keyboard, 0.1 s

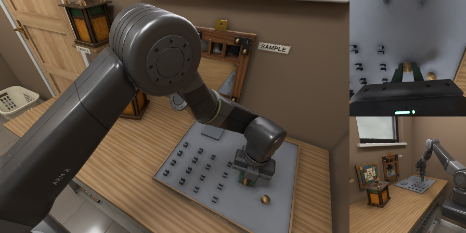R 226 573 316, 0 100 0, 91 -1 -41, 24. Base. Camera 596, -2 66 75, 100 3 0

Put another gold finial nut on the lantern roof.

> a1 r8 w1 x24
